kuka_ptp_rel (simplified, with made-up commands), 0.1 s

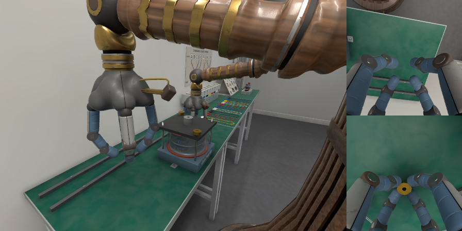R joints -5 0 6 79 0 -78 -16, 524 -251 833, 1 0 -100, 97 26 1, 24, tips 0 -22 178, 21 0 178, -1 22 178, -21 -1 178. L joints -19 -15 27 115 7 -102 -41, 422 333 1003, 0 0 -100, -82 58 0, 38, tips 0 29 179, 29 -1 179, 0 -29 179, -29 0 179. Torso joints 706. Camera 155 545 1205, 51 -79 -34, -84 -55 1

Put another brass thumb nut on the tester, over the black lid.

R: PTP_REL {A1 -0.12, A2 -0.47, A3 -0.19, A4 3.85, A5 0.12, A6 -3.81, A7 1.82}
R: GRIP(8.9)
L: GRIP(38.8)
